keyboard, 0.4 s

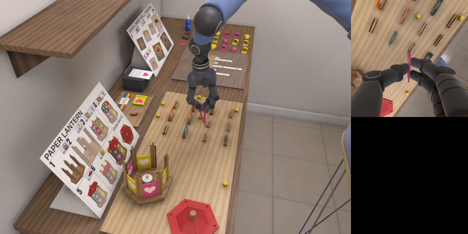R 118 744 958, 11 99 0, 97 -11 24, 0, tips 0 -11 176, 15 9 178, -15 9 177. Base. Camera 1742, 1 64 77, 100 -1 0

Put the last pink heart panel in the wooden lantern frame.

> a70 r32 s81 k1 q13
